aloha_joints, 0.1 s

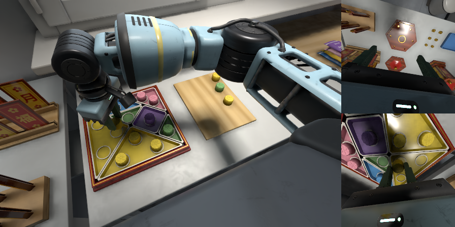R joints 119 8 -86 89 85 -94 26, 493 28 82, 0 -1 -100, -82 58 0, 31. L joints 35 113 12 89 114 -102 4, 405 561 308, 0 0 -100, 0 100 0, 110. Torso joints 306. Base. Head -23 55. Camera 211 -28 456, 53 -22 -82, -39 -92 0
[0.610, 1.980, 0.205, 1.561, 1.987, -1.787, 0.074, 1.00, 2.074, 0.141, -1.497, 1.552, 1.488, -1.638, 0.450, 0.29, 0.306, 0.000, 0.000, 0.000, -0.400, 0.958]

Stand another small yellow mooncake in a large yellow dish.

[0.612, 1.979, 0.205, 1.562, 1.988, -1.788, 0.074, 1.00, 2.065, 0.110, -1.505, 1.518, 1.475, -1.623, 0.447, 0.27, 0.305, 0.000, 0.000, 0.000, -0.399, 0.958]
